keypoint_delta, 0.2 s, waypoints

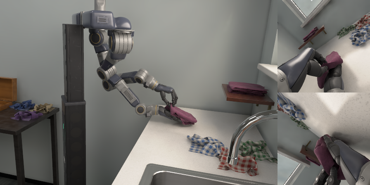R 265 422 1322, 79 -61 -9, 60 79 -7, 30, tips 56 104 74, 27 144 97, 4 153 102, -18 145 98, -40 123 85. L 207 417 1341, 37 93 -5, -92 37 12, 3, tips 15 -39 124, 21 -57 127, 4 -57 125, -13 -55 122, -29 -59 110. Base. Camera 1442, 1 25 97, 100 -5 0

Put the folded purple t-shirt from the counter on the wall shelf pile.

R500500500497496500503503500t501500500i500499500m500500500r500500500l500499500 L501498500467514503531488494t500520500i499483498m500483500r501488500l501487499 B500500500
